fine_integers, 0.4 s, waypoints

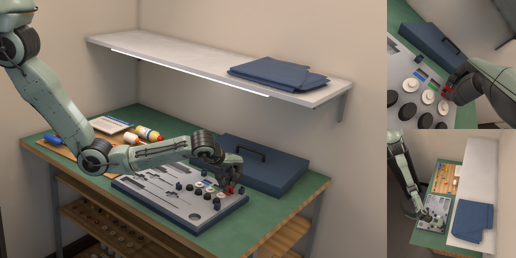R 750 11 859, 19 2 -98, 69 71 15, 8, tips 19 42 148, 31 69 150, 8 69 149, -14 52 68. Base. Camera 467 -1253 1625, 11 91 -40, 99 -9 6
74993,1073,85931,11285,27443,1430,766,1944,4200,14799,3084,6898,14970,789,6854,14924,-1375,5175,6767,0,0,0

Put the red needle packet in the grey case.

75351,1117,85631,11911,28577,456,0,2067,4975,14601,2965,6495,14806,825,6394,14763,-1371,5088,6762,2,-5,-1
